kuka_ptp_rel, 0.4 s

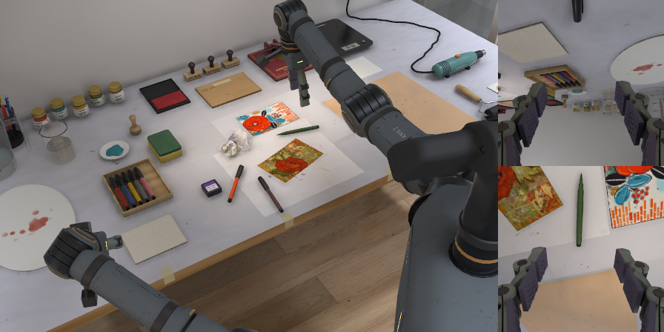R joints 63 56 38 17 -111 -78, 428 -708 130, -9 -6 -99, 51 -86 1, 70. L joints 62 -19 47 24 -79 133, 712 -101 132, 32 -63 -71, 89 45 0, 70. Torso joints 549. Camera 183 518 975, 23 -72 -66, -96 -27 -5

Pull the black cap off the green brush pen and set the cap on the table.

END
